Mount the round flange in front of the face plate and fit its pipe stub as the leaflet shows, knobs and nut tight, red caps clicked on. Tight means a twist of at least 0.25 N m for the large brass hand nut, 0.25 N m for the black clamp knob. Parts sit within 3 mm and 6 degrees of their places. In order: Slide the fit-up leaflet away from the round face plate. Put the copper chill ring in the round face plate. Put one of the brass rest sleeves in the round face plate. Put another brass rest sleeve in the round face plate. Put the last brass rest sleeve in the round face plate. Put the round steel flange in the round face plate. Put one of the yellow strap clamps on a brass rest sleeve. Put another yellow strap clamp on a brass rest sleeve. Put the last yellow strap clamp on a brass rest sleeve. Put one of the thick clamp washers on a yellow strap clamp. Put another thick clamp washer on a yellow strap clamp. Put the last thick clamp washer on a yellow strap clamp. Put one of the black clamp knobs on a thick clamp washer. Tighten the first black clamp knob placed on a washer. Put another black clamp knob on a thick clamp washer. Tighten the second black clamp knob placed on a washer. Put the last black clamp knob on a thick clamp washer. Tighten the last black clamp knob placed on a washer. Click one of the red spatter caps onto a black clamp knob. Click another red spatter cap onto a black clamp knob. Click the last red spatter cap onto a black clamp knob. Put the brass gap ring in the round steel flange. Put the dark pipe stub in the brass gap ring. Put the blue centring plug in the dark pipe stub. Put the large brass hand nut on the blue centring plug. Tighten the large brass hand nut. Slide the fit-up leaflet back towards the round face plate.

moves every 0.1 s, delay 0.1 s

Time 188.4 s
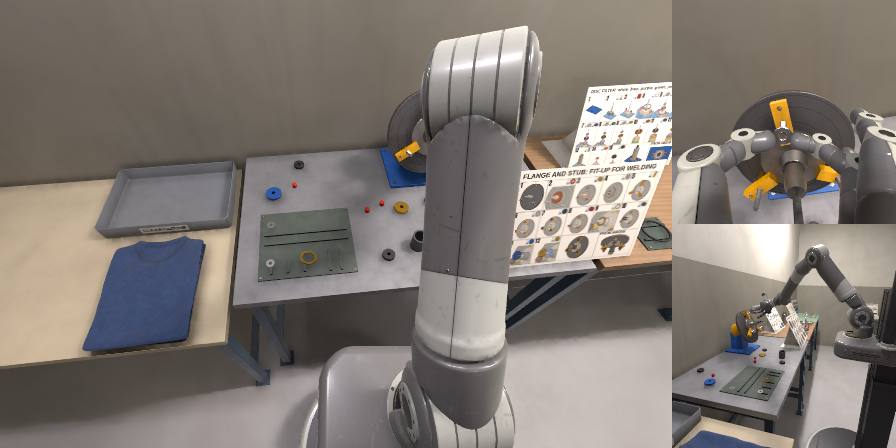C554 R577634450489542590597524500017t500477658i530595676m500518660r470594677e537547323 E500554

R500501503
R500501501
R500500500
hold
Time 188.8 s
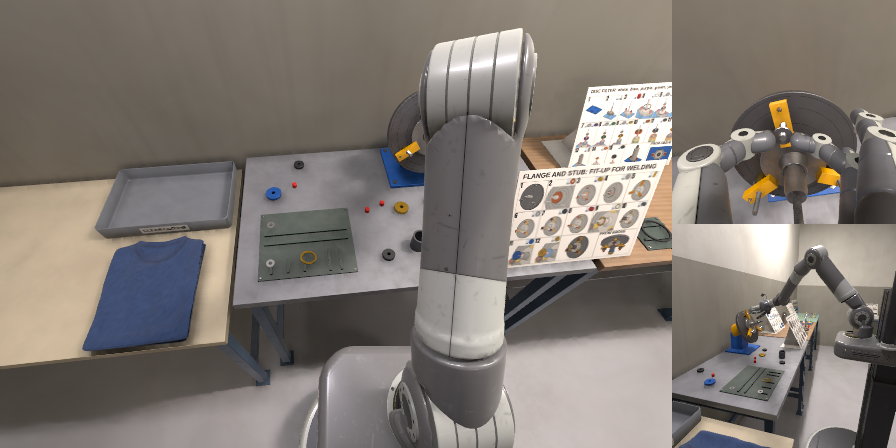C554 R577635450489542590597524500017t500477658i530595676m500518660r470594677e537548323 E500554

hold
R500502505
R499506512
R498507515
R498506513
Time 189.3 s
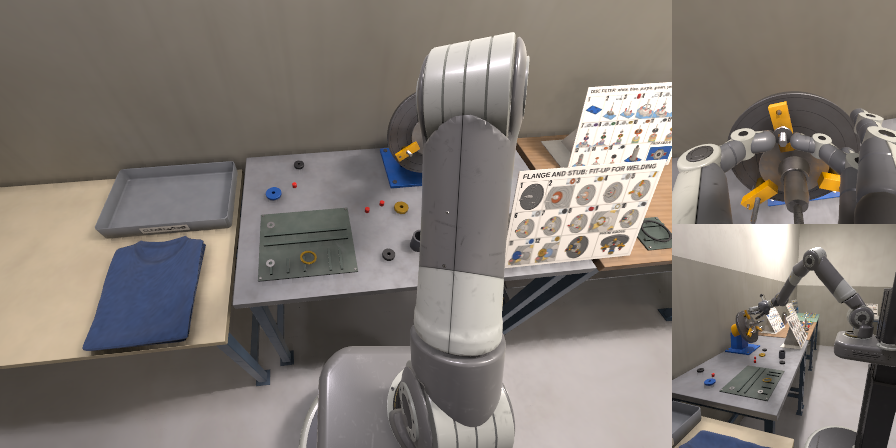C554 R577637455489542590597524500017t500477658i530595676m500518660r470594677e537551326 E500554

R499503507501501500500
hold
R500500500500500500500
hold
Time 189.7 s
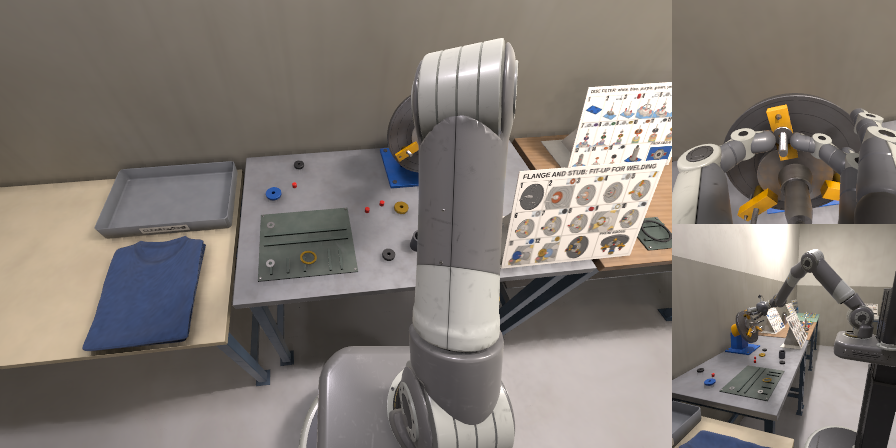C554 R577637457490542590597524500017t500477658i530595676m500518660r470594677e537552328 E500554

hold
Rt500502499m500496498
Rt500499500m500501500
Rt500498500m500502500
Rt500497500m500503500
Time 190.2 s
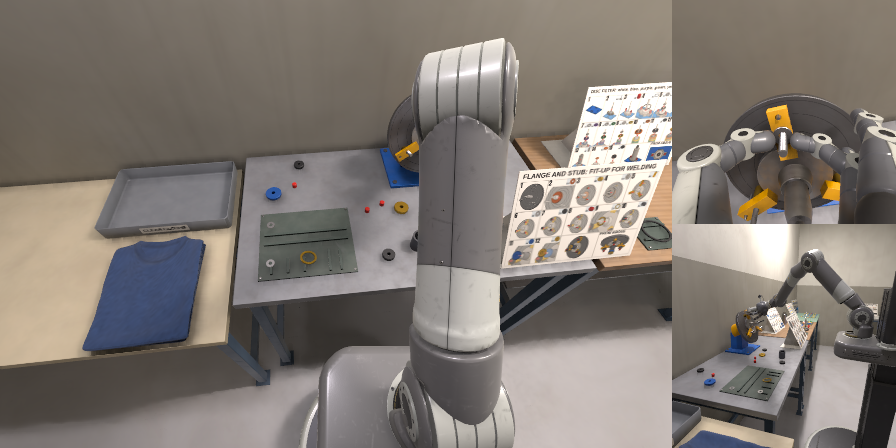C554 R577637457490542590597524500018t500477658i530595676m500518660r470594677e537552328 E500554

Rt500495500i500510495m500506500r500510495
Rt500497500i500517491r500519490
Ri500517490m500504500r500523486
Ri500513491r500515490
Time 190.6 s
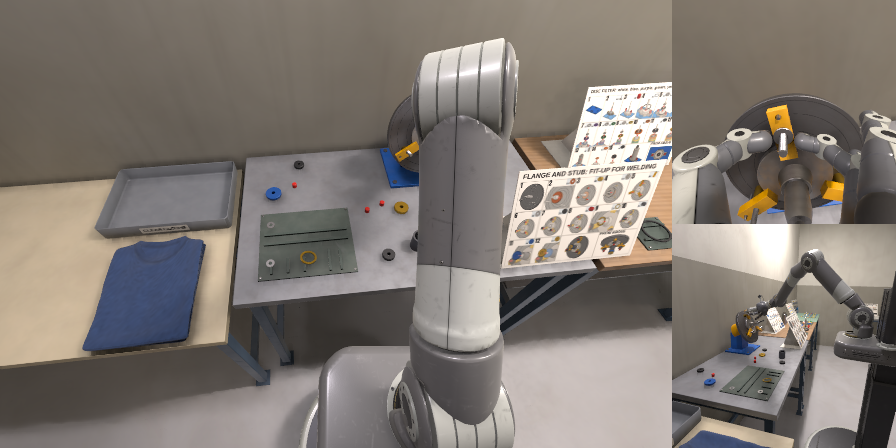C554 R577637457490542590597524500028t500473658i530611668m500524660r470612667e537552328 E500554

Rr500509493
Ri500506495r500507494
R501497494r500505495
R502493485i500505496
